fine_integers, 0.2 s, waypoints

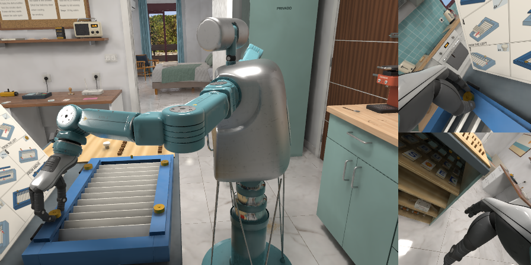R 262 -394 795, -8 0 -100, 100 0 -8, 96, tips 15 -12 123, 21 106 124, 4 106 125. L 399 646 949, 0 0 -100, -5 -100 0, 21, tips 15 -27 124, 22 -64 126, 4 -63 126. Base. Camera -103 1096 1340, 27 -90 -33, -96 -28 -2
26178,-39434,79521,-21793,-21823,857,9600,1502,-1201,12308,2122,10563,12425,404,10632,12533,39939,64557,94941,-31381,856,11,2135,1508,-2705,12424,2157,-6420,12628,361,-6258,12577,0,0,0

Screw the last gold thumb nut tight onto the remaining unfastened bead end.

26144,-39451,79528,-21796,-21826,845,9600,1500,-1198,12309,2123,10560,12426,403,10630,12534,39861,64530,94948,-30627,7023,54,439,1608,-4321,12081,2057,-5403,12324,467,-6069,12420,-2,-2,-1
